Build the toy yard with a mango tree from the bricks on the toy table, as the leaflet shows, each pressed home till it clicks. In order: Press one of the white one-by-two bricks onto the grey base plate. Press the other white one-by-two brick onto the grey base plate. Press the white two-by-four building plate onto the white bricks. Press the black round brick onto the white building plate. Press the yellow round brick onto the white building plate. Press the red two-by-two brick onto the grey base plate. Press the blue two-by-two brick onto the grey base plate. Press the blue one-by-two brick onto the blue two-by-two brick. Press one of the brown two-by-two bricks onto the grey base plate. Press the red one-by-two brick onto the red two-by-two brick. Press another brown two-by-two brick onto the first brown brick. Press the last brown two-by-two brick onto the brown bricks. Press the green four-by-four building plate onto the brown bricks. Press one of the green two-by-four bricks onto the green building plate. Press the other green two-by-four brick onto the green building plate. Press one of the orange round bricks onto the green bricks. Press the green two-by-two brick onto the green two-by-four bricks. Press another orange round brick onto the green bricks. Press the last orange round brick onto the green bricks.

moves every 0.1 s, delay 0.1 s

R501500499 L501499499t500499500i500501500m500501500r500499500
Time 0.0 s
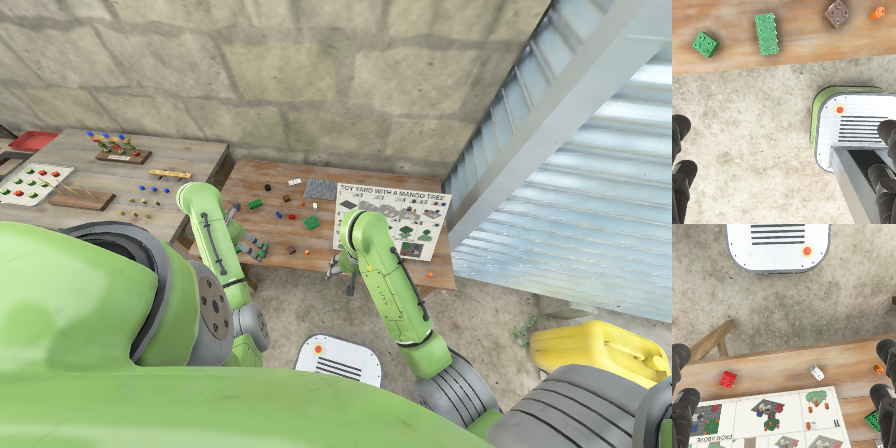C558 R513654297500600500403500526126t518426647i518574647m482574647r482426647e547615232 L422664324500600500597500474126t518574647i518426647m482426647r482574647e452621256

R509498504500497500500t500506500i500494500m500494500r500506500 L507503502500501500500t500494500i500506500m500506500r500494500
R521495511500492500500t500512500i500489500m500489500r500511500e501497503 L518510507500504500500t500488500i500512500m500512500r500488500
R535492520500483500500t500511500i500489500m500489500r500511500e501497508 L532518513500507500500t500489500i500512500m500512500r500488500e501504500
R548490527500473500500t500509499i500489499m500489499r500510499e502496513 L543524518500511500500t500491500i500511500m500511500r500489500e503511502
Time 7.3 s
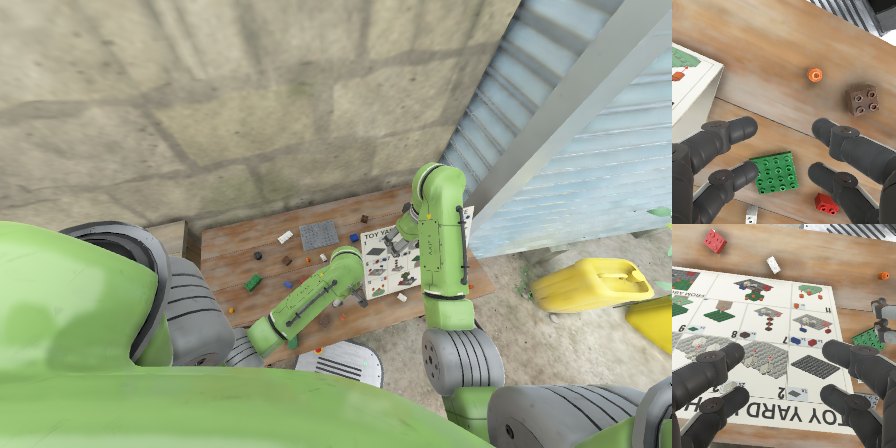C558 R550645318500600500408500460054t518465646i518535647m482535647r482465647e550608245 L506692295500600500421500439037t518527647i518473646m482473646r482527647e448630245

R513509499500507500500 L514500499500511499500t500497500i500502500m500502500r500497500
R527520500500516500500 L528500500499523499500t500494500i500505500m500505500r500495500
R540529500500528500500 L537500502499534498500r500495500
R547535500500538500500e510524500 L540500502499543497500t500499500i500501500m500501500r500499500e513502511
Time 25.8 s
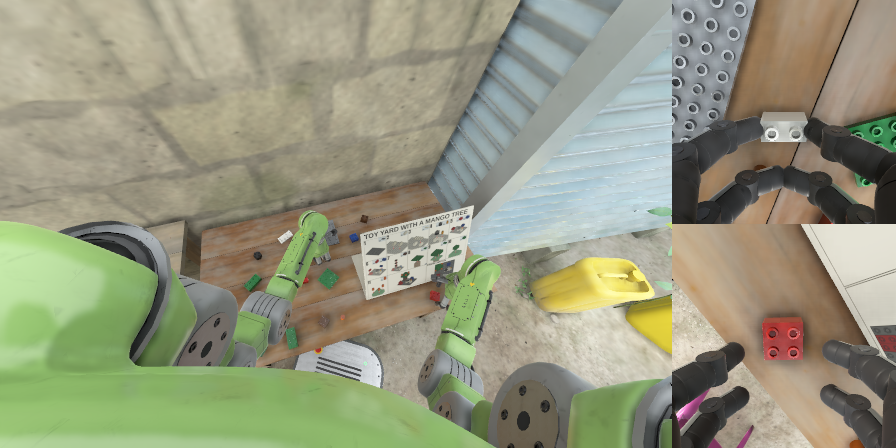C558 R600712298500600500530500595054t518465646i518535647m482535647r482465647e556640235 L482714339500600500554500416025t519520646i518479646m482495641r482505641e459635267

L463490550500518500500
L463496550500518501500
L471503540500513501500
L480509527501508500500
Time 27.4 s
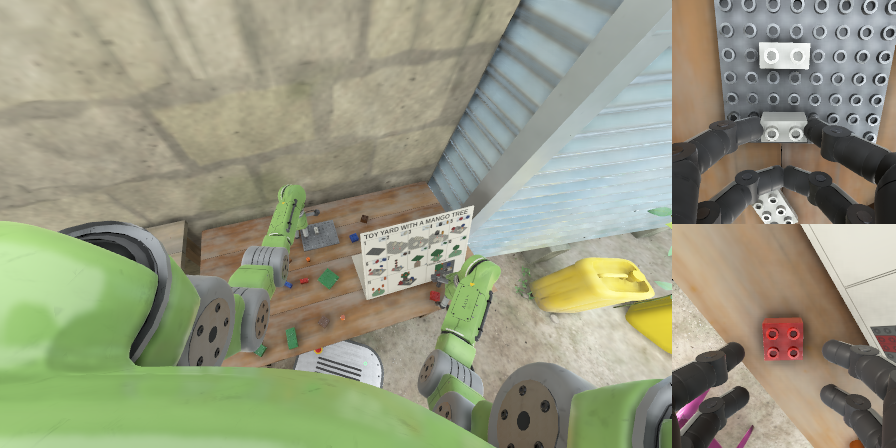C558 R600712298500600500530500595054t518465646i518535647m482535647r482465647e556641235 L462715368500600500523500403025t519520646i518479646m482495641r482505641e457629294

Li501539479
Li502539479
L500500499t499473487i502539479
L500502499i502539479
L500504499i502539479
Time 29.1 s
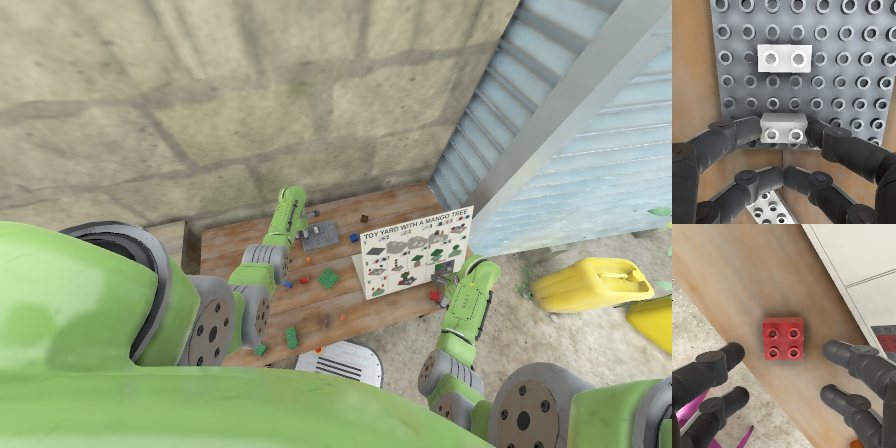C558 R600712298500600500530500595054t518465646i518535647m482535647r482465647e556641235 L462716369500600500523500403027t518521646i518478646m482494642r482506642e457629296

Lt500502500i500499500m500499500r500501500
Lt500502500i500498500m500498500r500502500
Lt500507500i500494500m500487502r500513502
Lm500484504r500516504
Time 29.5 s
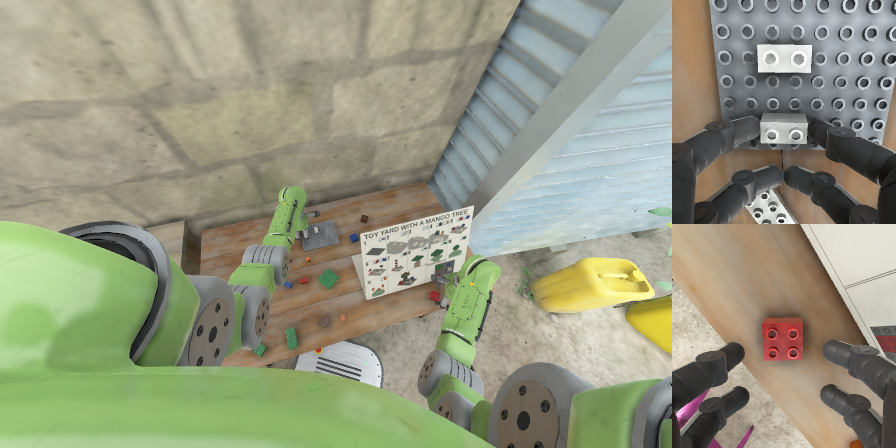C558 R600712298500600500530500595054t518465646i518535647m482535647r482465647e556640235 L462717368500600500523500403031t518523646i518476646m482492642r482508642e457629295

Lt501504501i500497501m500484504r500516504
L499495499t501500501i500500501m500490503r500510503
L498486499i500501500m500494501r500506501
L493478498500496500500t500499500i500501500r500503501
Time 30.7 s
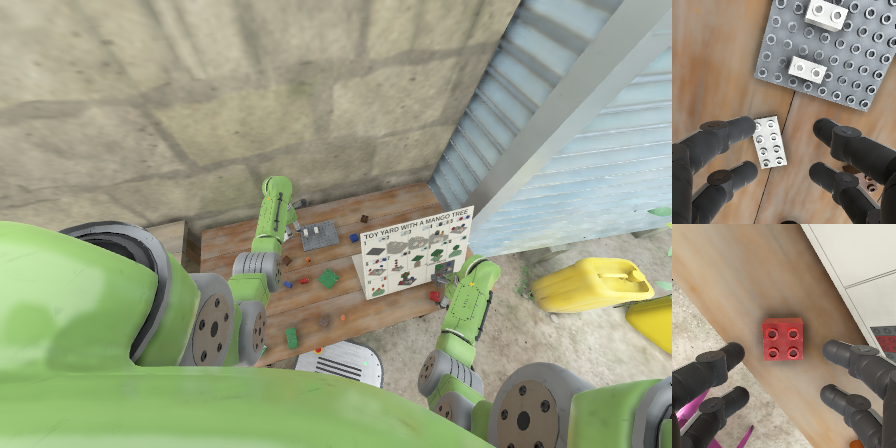C558 R600712298500600500530500595054t518465646i518535647m482535647r482465647e556640235 L452703367500600500550500413039t519528647i518472647m482473646r482527647e453628290

Lt500501500i500499500m500498501r500502500
Lt500511503i500490503m500489503r500511503
Lt500525504i500473504m500473504r500527504
L500500499t500538501i500462501m500465501r500538501
Lt500534498i500464497m500464498r500536497
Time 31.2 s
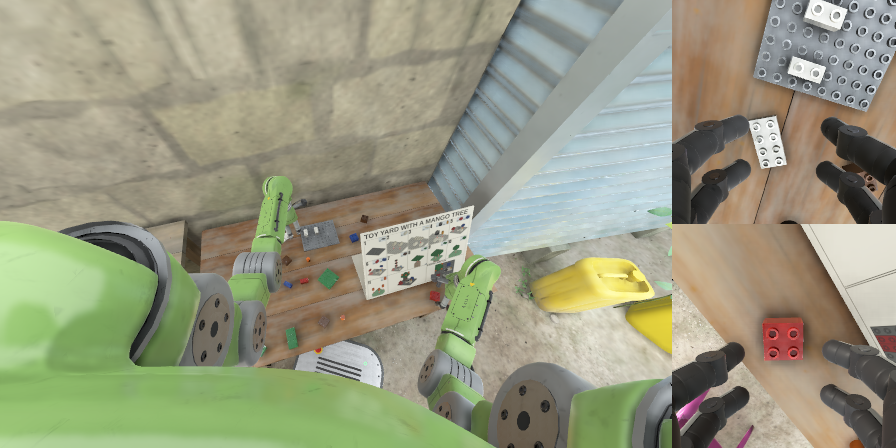C558 R600712298500600500530500595054t518465646i518535647m482535647r482465647e556641235 L452703367500600500550500413060t519539650i518462650m482462649r482538650e453628290

hold
Lt500511497i500489497m500487497
hold
hold
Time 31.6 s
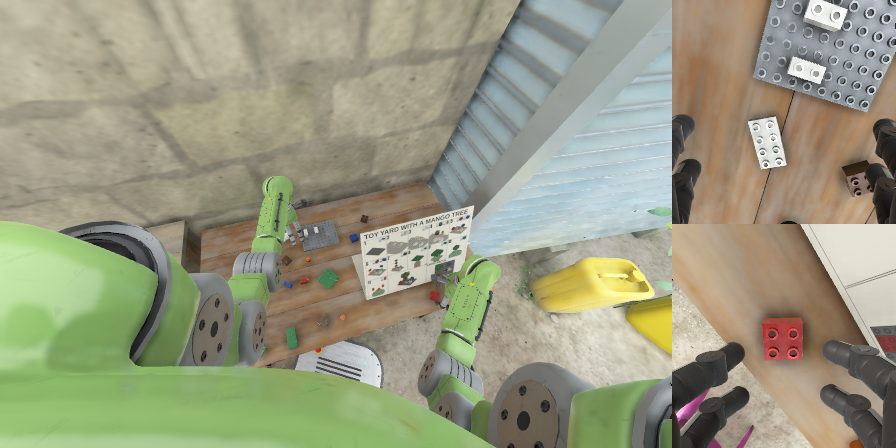C558 R600712298500600500530500595054t518465646i518535647m482535647r482465647e556640235 L452703367500600500550500413126t519571648i518428647m482428648r482572647e453628290

L498500499500499500500t500490500i500504500m500504500r500496500
L497501499t500487500i500510500m500510500r500490500
L496503499500498500500t500488500i500511500m500511500r500489500
L495504499500497500500t500492499i500510499m500510499r500490499
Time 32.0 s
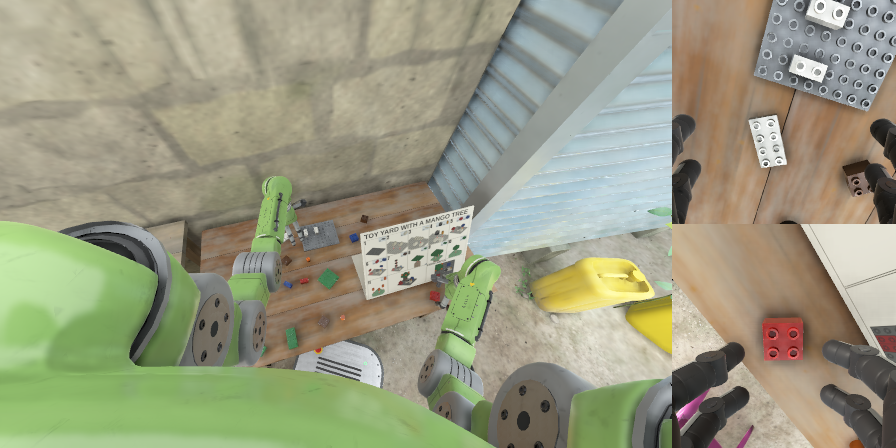C558 R600712298500600500530500595054t518465646i518535647m482535647r482465647e556641235 L451703367500600500550500414119t519566647i518431647m482431647r482569647e453628290

L494504499500497500500t500494499i500510499m500510499r500490499
L494503499500497500500t500495500i500511500m500511500r500489500
L494504498500496500500t500495500i500512500m500512500r500488500
L494504498500496500500t500494500i500512499m500512499r500488499
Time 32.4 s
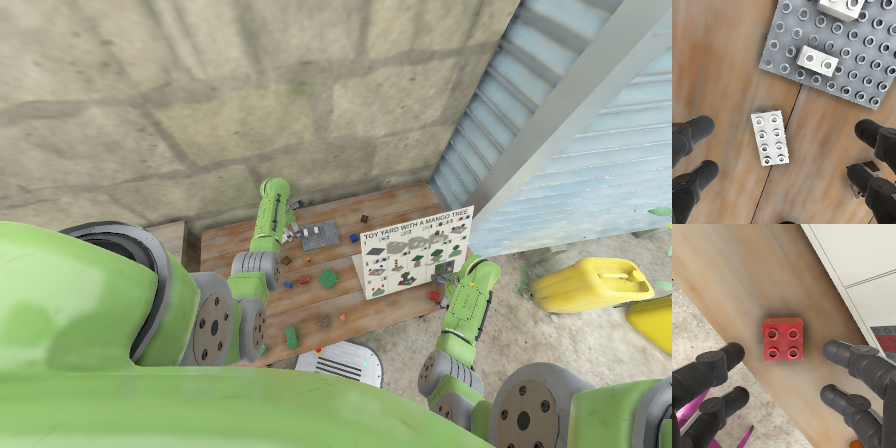C558 R600712298500600500530500595054t518465646i518535647m482535647r482465647e556640235 L449705367500600500554500416096t519557646i518445646m482444646r482555647e452628291

L494504499500496500500t500493500i500512495m500512495r500488495
L495504499501496500500t500492500i500512489m500512490r500488489
L495504499501495500500t500492499i500513485m500513485r500487485
L495505498500495500500t500492496i500509489m500510489r500491489
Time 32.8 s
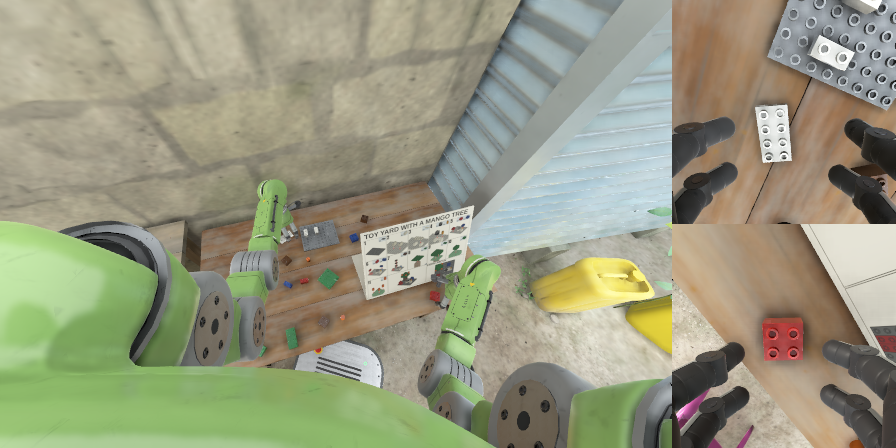C558 R600712298500600500530500595054t518465646i518535647m482535647r482465647e556641235 L447707366500600500559500419072t519549647i518460642m482460642r482540642e452628291

L495505499500496500500t500491492i500504494m500504493r500496494
L495504499500497500500t500491488i500502498m500502498r500498498
L496504499500497500500t500488491i500502499m500502499r500498499
L496506499500497500500t500489497i500511496m500511496r500489496
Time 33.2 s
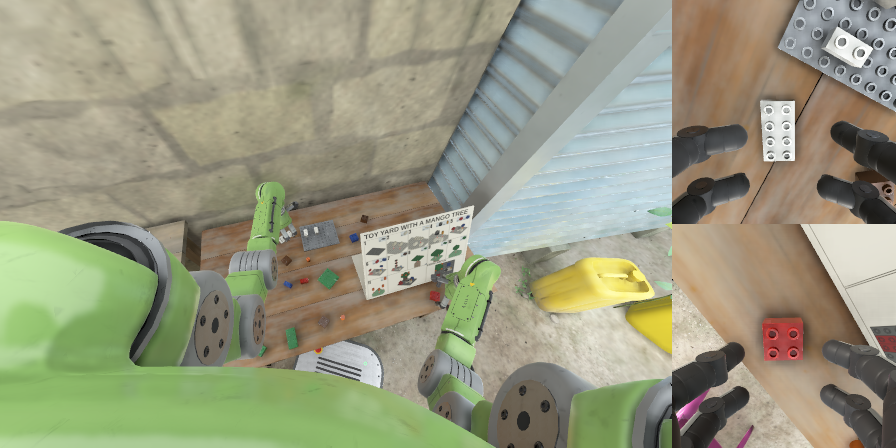C558 R600712298500600500530500595054t518465646i518535647m482535647r482465647e556641235 L445709366500600500564500423054t519539641i518469631m482469631r482531631e451628292

L497506499500497500500t500501500i500499500m500501500r500500499
L498506499t500501496i500498501m500498501r500502501
L498505499t500501496i500497501m500496501r500503501
L499506499t500498496i500498500m500497500r500503501
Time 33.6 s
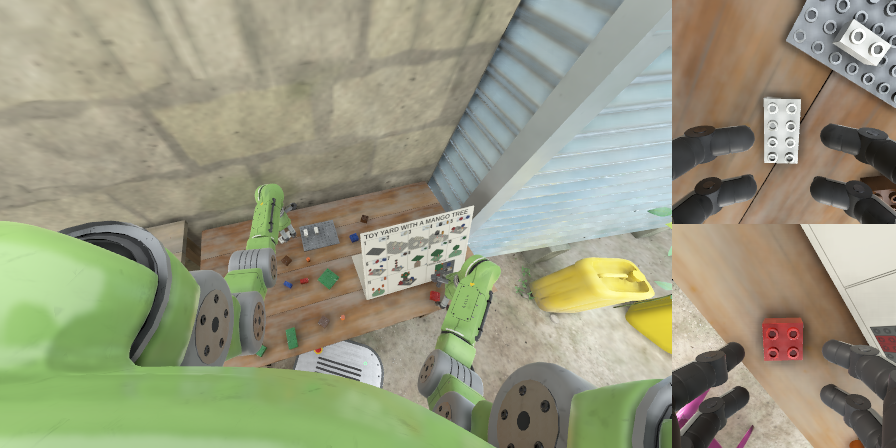C558 R600712298500600500530500595054t518465646i518535647m482535647r482465647e556640235 L443712366500600499567499426041t519531635i518474629m482474629r482526629e450628293

L500505499t500499499i500499500m500498500
L500504499
L500502499
L500501499
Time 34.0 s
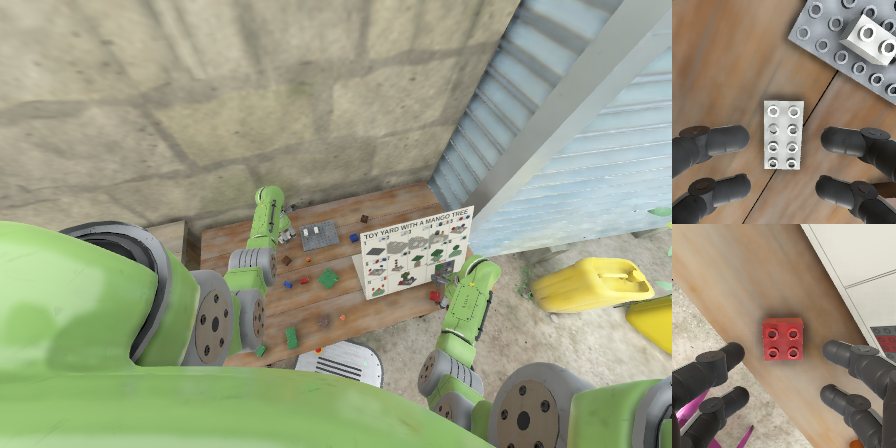C558 R600712298500600500530500595054t518465646i518535647m482535647r482465647e556641235 L443715366500600499567500426044t519530631i518470630m482470630r482530630e450629293

hold
hold
hold
L500506500
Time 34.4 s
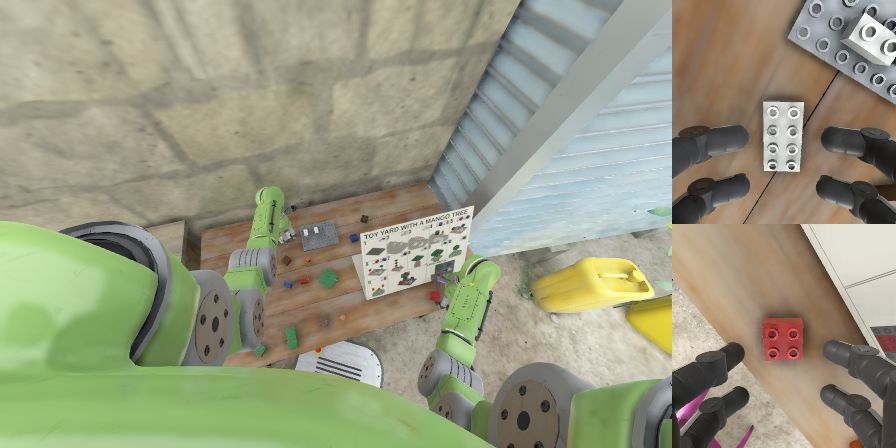C558 R600712298500600500530500595054t518465646i518535647m482535647r482465647e556641235 L443716366500600500567500426044t519530631i518470630m482470630r482530630e450629293

L501513500
L501513500
L500509500
L500506499
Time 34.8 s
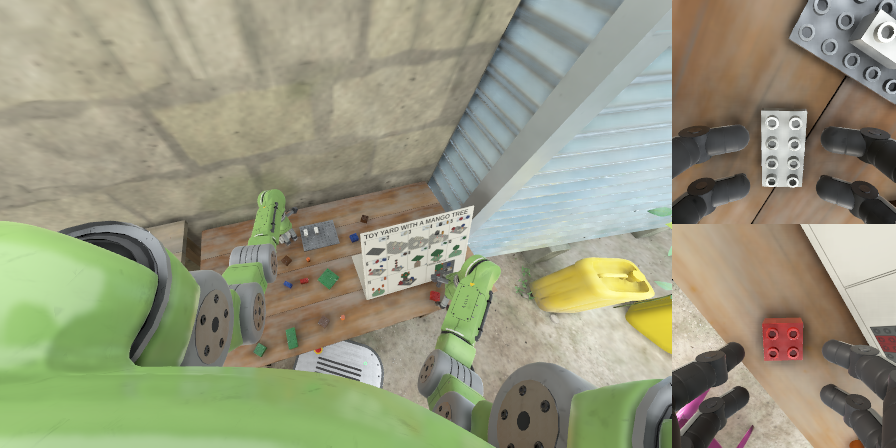C558 R600712298500600500530500595054t518465646i518535647m482535647r482465647e556640235 L443720367500600499567499426044t519530631i518470630m482470630r482530630e450628295

L500503498
L500501499
hold
hold
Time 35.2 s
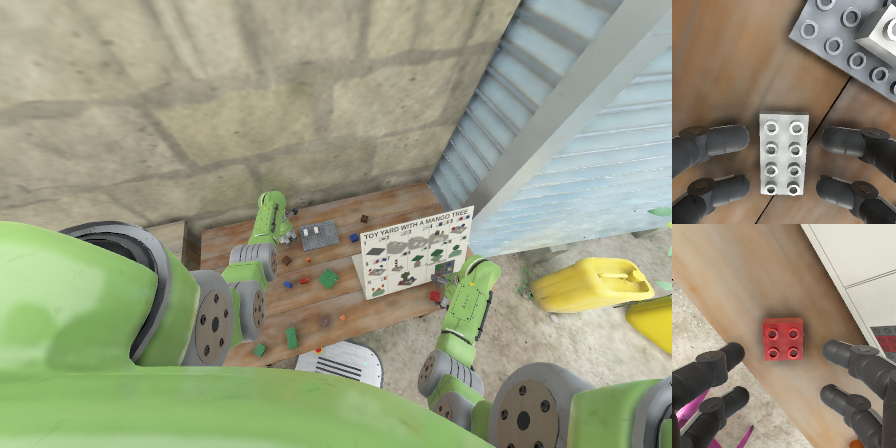C558 R600712298500600500530500595054t518465646i518535647m482535647r482465647e556641235 L443722367500600500567500426044t519530631i518470630m482470630r482530630e450629296

hold
L500500499t500493500i500505500m500505500r500495500
L500502499t500488500i500511500m500511500r500489500
L500502499t500488500i500512500m500512500r500488500
L500501499t500492500i500512500m500512500r500488500
L500501499t500502500i500499500m500505500r500495500
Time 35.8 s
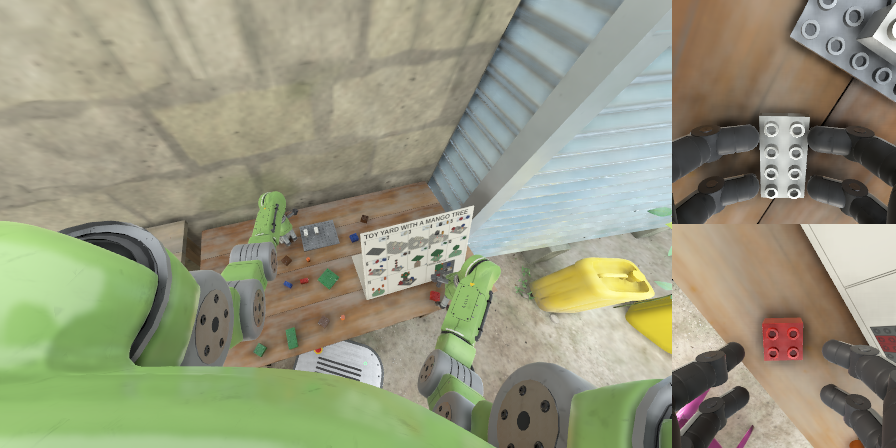C558 R600712298500600500530500595054t518465646i518535647m482535647r482465647e556641235 L443723367500600500567500426026t519521631i518478631m482478630r482522630e450628297

Lt500504498i500503498m500502498r500497498
Lt500502497i500506496m500505496r500494496
Lm500505497r500494497
Li500506498m500506498
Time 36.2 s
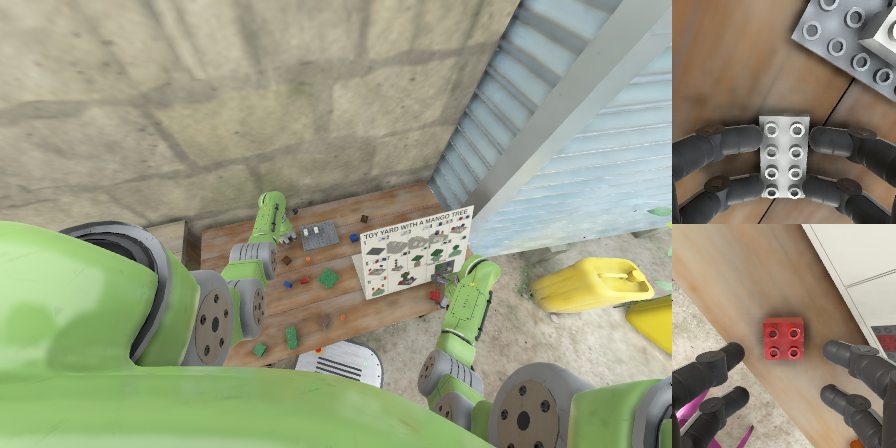C558 R600712298500600500530500595054t518465646i518535647m482535647r482465647e556641235 L443723367500600500567500426028t519523630i518479630m482479631r482521631e450628297

Lt500499500i500506498m500506498r500492498
Lt500499500i500507498m500507498r500491497
Lt500498499i500507497m500508497
L501500498i500508496m500509496r500490496
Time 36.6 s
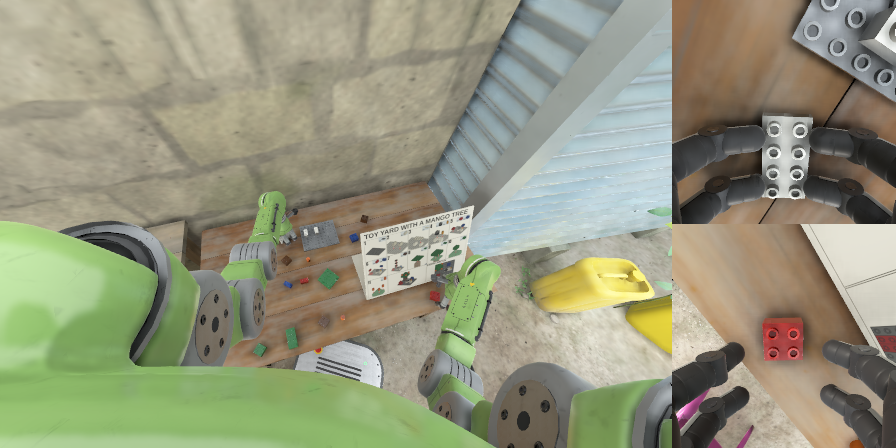C558 R600712298500600500530500595054t518465646i518535647m482535647r482465647e556641235 L443723367500600500567500426026t519523629i518481630m482480630r482521630e450628297

L504490498500501500500t500497499i500509496r500489496
L510478500500503500500m500510496r500488495
L525472503501512500500t500496498i500510495m500511495r500486494e510501493
L541474505500521500500t500495497i500511495r500485493e516500498
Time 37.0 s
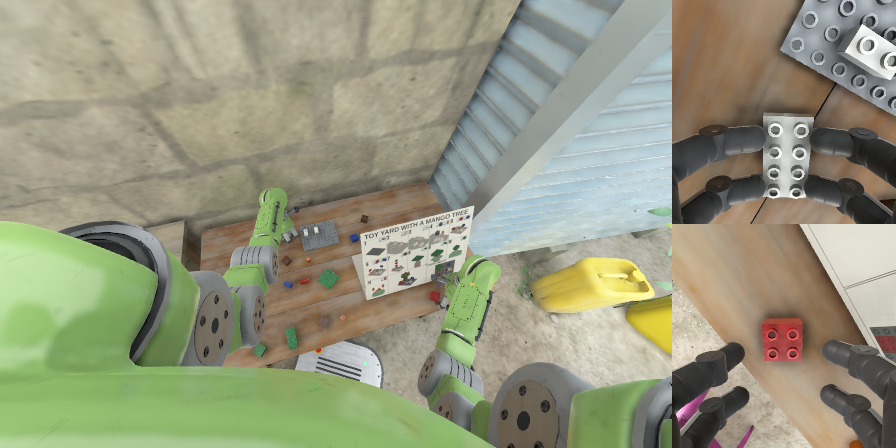C558 R600712298500600500530500595054t518465646i518535647m482535647r482465647e557640234 L446717367500600500564500423026t519523630i518481630m482480630r482522631e451628295

L550479507500526500500
L550484508500527500500
L540496506499520500500
L527506503499511499500
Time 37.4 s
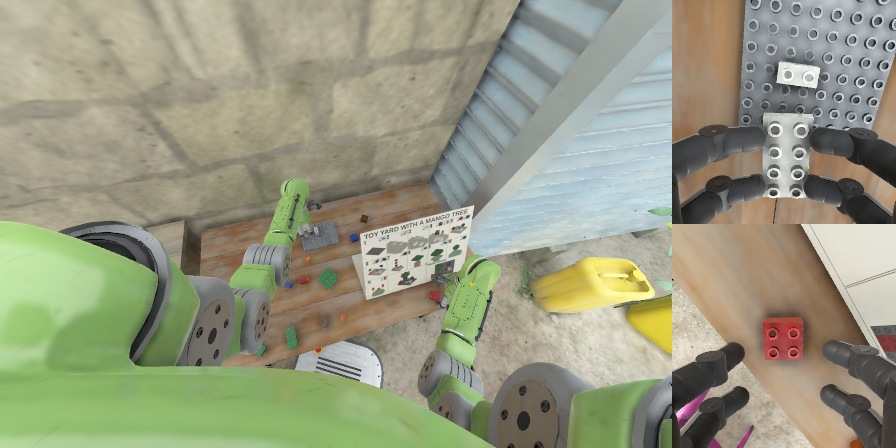C558 R600712298500600500530500595054t518465646i518535647m482535647r482465647e556640235 L467709370499600500531501405026t519523629i518481630m482480630r482522631e458628295

L513510501500504499500m500512494
L503510500
L499505499
hold
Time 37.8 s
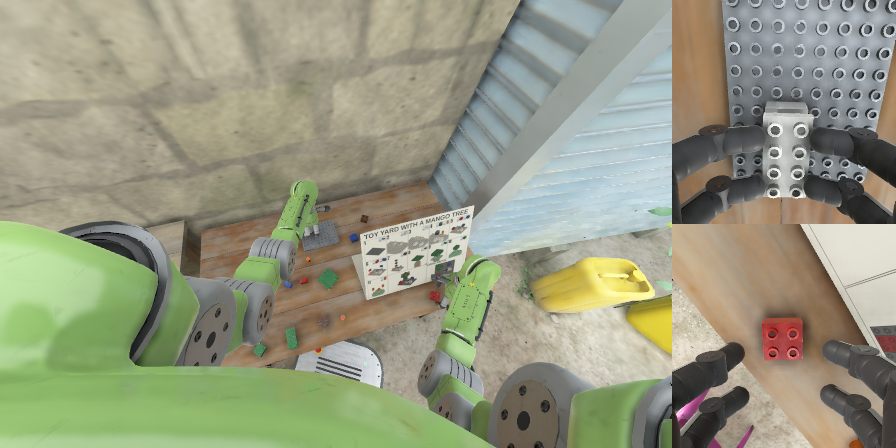C558 R600712298500600500530500595054t518465646i518535647m482535647r482465647e556640234 L472713371500600499525500403026t519523629i518481630m482480630r482522631e461626298

hold
hold
L500502500
L499505500499499500500
L499505499
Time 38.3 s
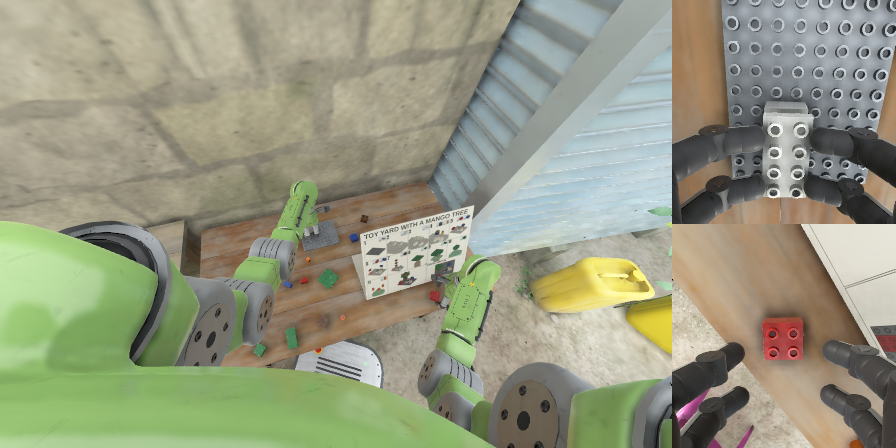C558 R600712298500600500530500595054t518465646i518535647m482535647r482465647e556640235 L472714371500600500525500403026t519523629i518481630m482480630r482522631e461626299

L499504499
L500505498
L500507497
L500509497
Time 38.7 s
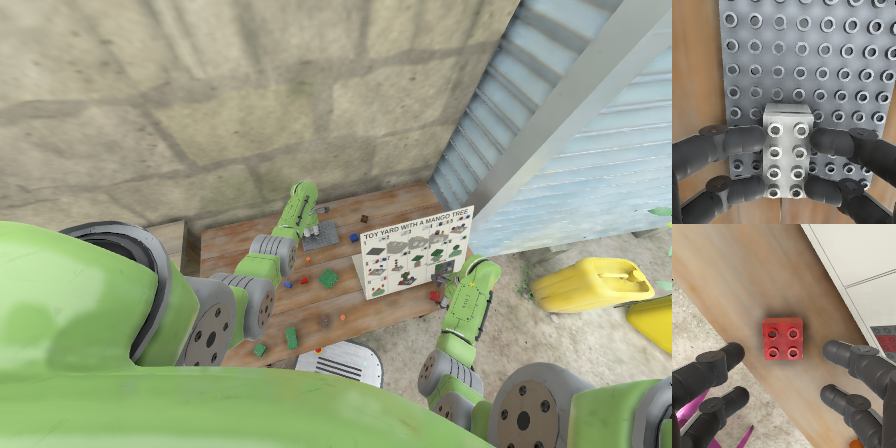C558 R600712298500600500530500595054t518465646i518535647m482535647r482465647e556640235 L472715371500600499526499403026t519523629i518481630m482480630r482522631e461626300

L500511496
hold
L499509496
hold
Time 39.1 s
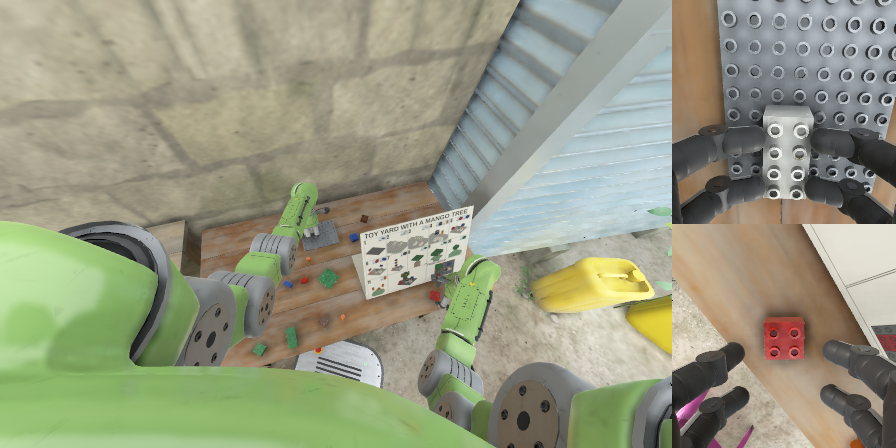C558 R600712298500600500530500595054t518465646i518535647m482535647r482465647e556641236 L472716372500600500526500403026t519523629i518481629m482480630r482522630e461626302

hold
L500504497t500497499i500506498m500506498r500492498
L500500498t500499500i500501500m500501500r500499500
L500499498t500501500i500499500m500499500r500501500
Lt500502500i500498500m500498500r500502500
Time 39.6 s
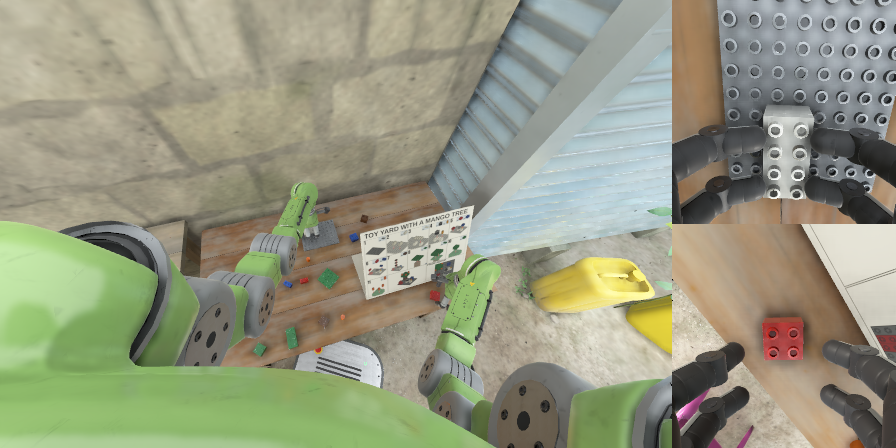C558 R600712298500600500530500595054t518465646i518535647m482535647r482465647e556640235 L472716371500600499526499403026t519523629i518481629m482481630r482522630e461625301

L500499498t500503500i500497500m500497500r500503500
Lt500504500i500496500m500496500r500503500
Lt500504500i500493500m500493500r500505500
Lt500503501i500493501m500494501
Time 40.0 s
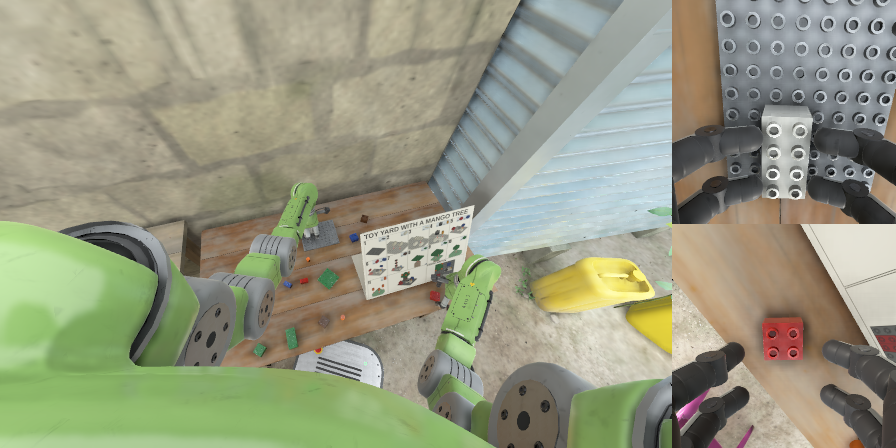C558 R600712298500600500530500595054t518465646i518535647m482535647r482465647e556640235 L472716371500600499526499403031t519526629i518479630m482478630r482525630e461626300

Lm500495501
hold
L499494498500502500500
L496481497500506500500
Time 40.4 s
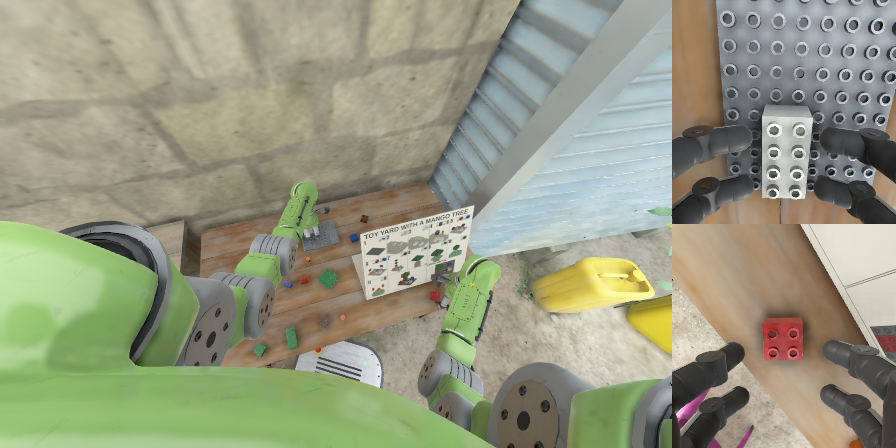C558 R600712298500600500530500595054t518465646i518535647m482535647r482465647e556640234 L472716371500600499526499403041t519529630i518472630m482472631r482528630e461626300

L492473495500515500500
L486474491500530500500
L483479488501538500500
L484485489501533500500
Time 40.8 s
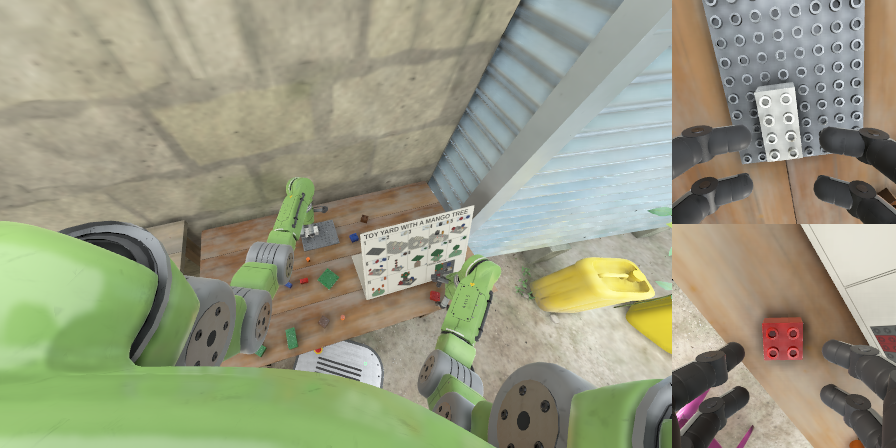C558 R600712298500600500530500595054t518465646i518535647m482535647r482465647e556640234 L468707369500600499501499400041t519529630i518472630m482472631r482529630e459627294

L488491492500522500500
L494496496499510500500
hold
hold
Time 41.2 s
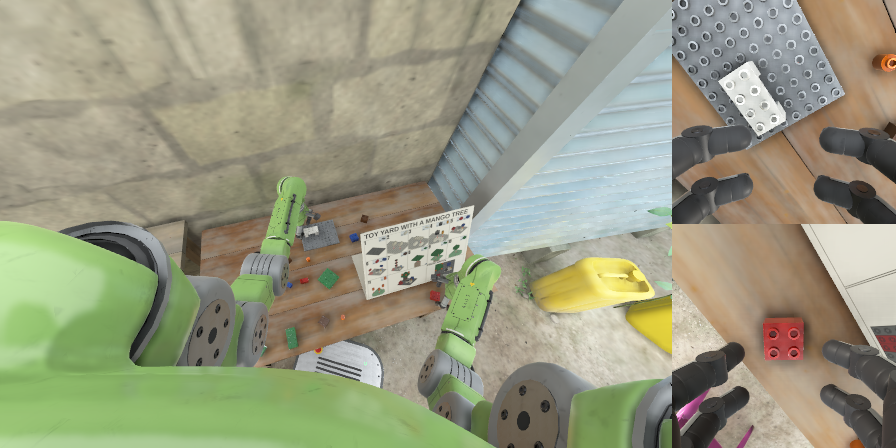C558 R600712298500600500530500595054t518465646i518535647m482535647r482465647e556640235 L464702366500600500467500406041t519529630i518472630m482472631r482529630e457629290

L500499499500500500500
Lt500500501i500499501m500499501r500501501
Lt500508508i500491508m500491508r500509508
Lt500523516i500475516m500475516r500525516
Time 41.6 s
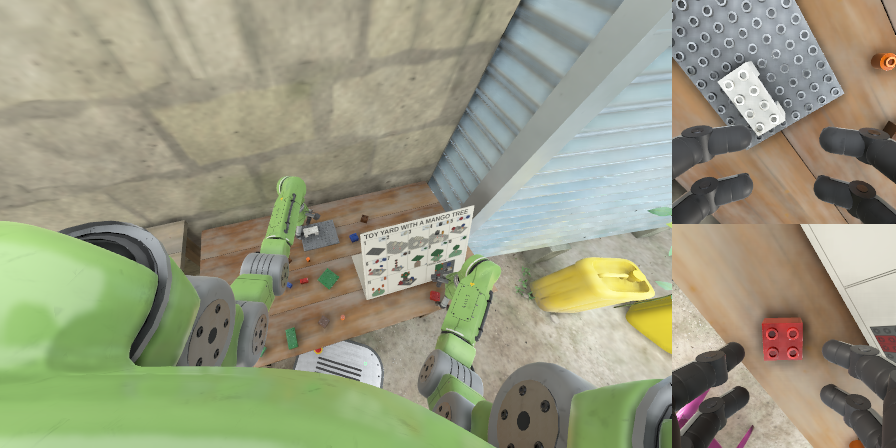C558 R600712298500600500530500595054t518465646i518535647m482535647r482465647e556640234 L463702366500600500467500406041t519529630i518472630m482472631r482529630e457629289

Lt500533516i500463515m500463515r500537516
Lt500534508i500468508m500468508r500532509
hold
Lt500512499i500490499m500490499r500510499
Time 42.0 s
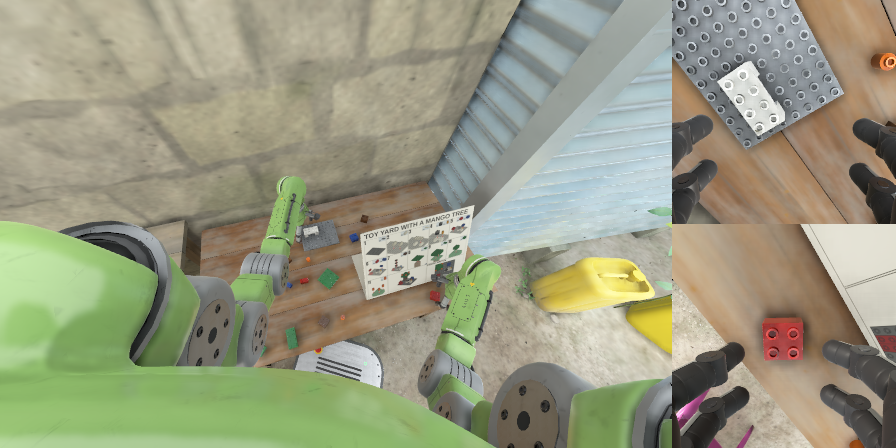C558 R600712298500600500530500595054t518465646i518535647m482535647r482465647e556640235 L463702366500600500467500406109t519562648i518436647m482436648r482564648e457629290

hold
hold
Li500499500
L496500498500499500500t500493500i500505500m500505500r500495500
L488500494500498500500t500488500i500511500m500511500r500490500
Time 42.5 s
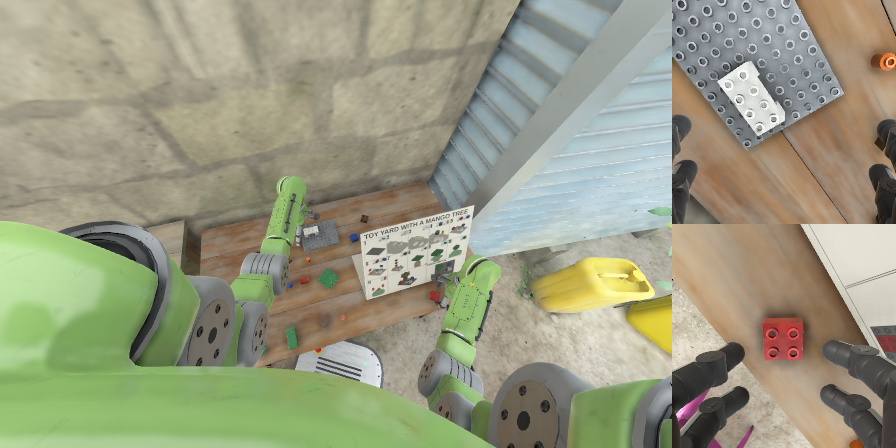C558 R600712298500600500530500595054t518465646i518535647m482535647r482465647e556640235 L463702366500600500467500406126t519574647i518426646m482426647r482574647e457629290

L478501488500496500500t500489500i500512500m500512500r500489500
L468502483500493500500t500491500i500512500m500511500r500490500
L462502481500490500500t500494500i500512500m500511500r500490500
Re501499501 L460502481500489500500t500495500i500512500m500511500r500489500e489509483
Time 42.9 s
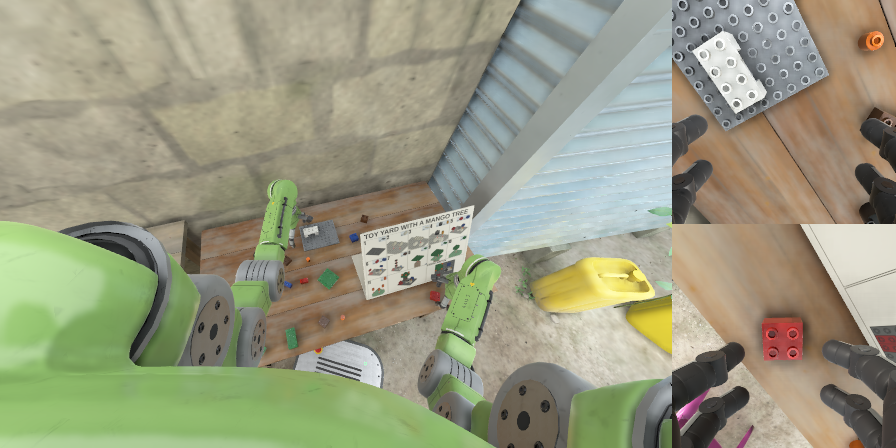C558 R600712298500600500530500595054t518465646i518535647m482535647r482465647e556640235 L454703362500600500473500404106t519561647i518439647m482439647r482562647e454631285

L460503480500488500500t500495500i500512500m500511500r500490500
L461503481500487501500t500494500i500512500m500511500r500490500
L461503481500487501500t500493500i500512500m500511500r500489500
L461504480500487501500t500492500i500512500m500512500r500489500
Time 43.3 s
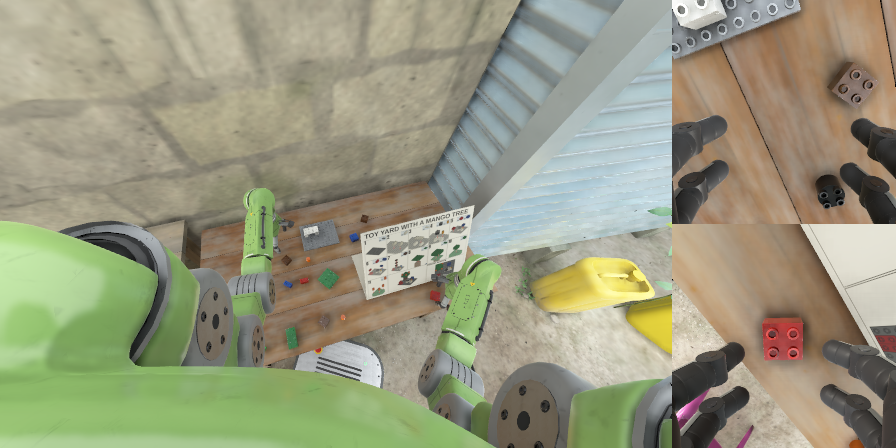C558 R600712298500600500530500595054t518465646i518535647m482535647r482465647e556640235 L437704354500600500491500400084t519554647i518454647m482452647r482550647e450633278

L461504480500488500500t500492500i500505500m500510500r500489500
L461505481500489500500t500491500i500504500m500505500r500496500
L465507483500491501500t500491500i500502500m500503500r500495500
L475510487500495501500t500491500
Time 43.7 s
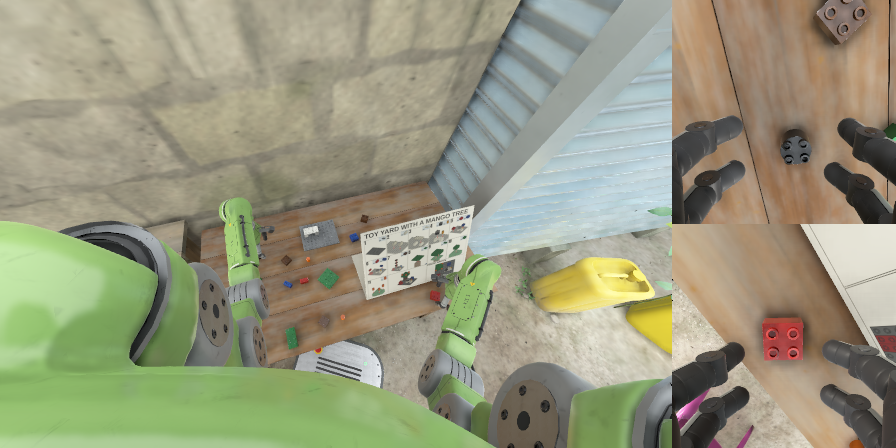C558 R600712298500600500530500595054t518465646i518535647m482535647r482465647e556640235 L422706347501600500508500400066t519545647i518463647m482463647r482539647e446635274

L484511491499497501500t500497499i500510498m500510498r500489498
L493510496t500499500i500501500m500501500r500499500
L499507499t500498500r500500499
Lt500498500r500503501
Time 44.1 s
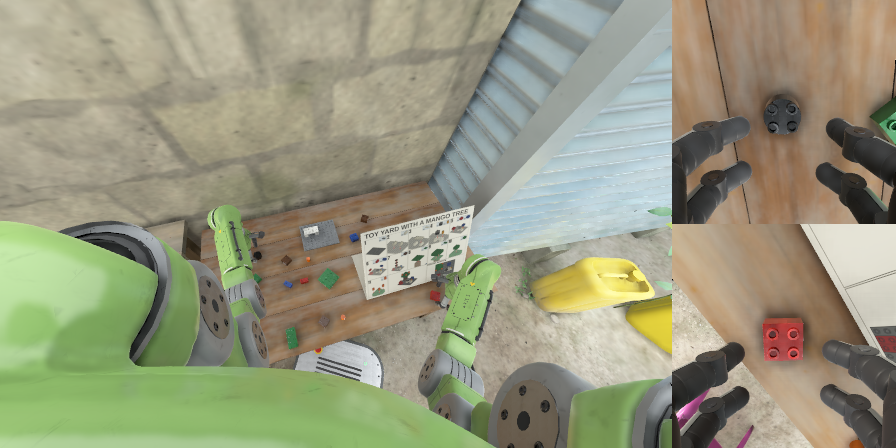C558 R600712298500600500530500595054t518465646i518535647m482535647r482465647e557640235 L412711342500600499515499401052t519537647i518469646m482469646r482532646e444635273

L500500499r500501500
hold
hold
L500507499501497500500t500495500i500505500m500505500r500495500
L501515499501494500500t500490500i500510500m500510500r500490500
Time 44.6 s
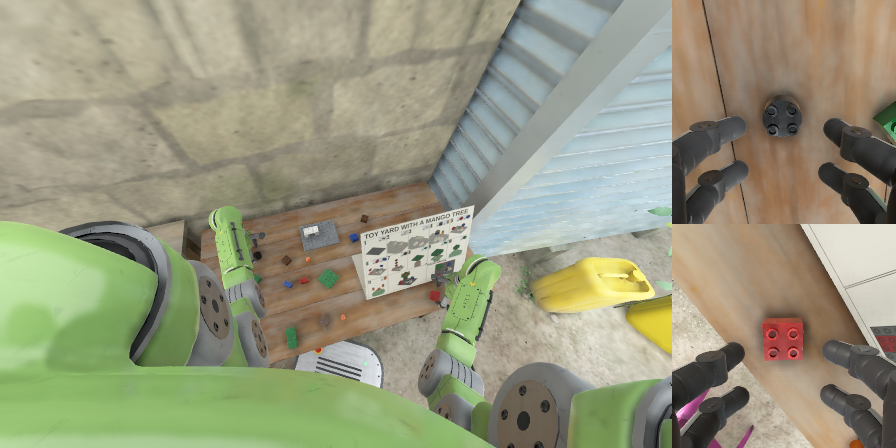C558 R600712298500600500530500595054t518465646i518535647m482535647r482465647e557640235 L412712342500600499515499401054t519535647i518466647m482465647r482535647e444635273

L501513499500495500500t500488500i500512500m500512500r500488500
L500507500t500487500i500512500m500513500r500488500
L500503499t500494500i500505500m500505500r500495500
Lt500492497i500512496m500512496r500489496
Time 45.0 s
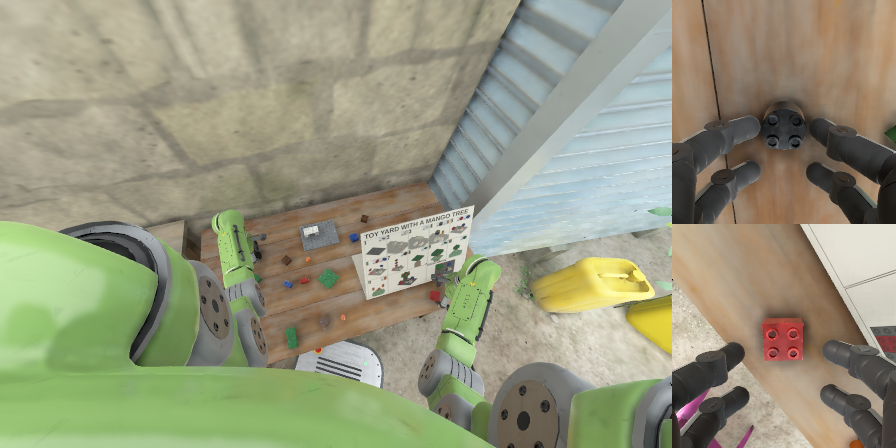C558 R600712298500600500530500595054t518465646i518535647m482535647r482465647e557640235 L412717342500600500521500402030t519523647i518477647m482477647r482524647e444636274

Lt500483492i500526489m500524489r500476490
L500499499t500473487i500538480m500535481r500465481
Lt500473487i500538479
Lt500472487i500540479m500521488r500478488
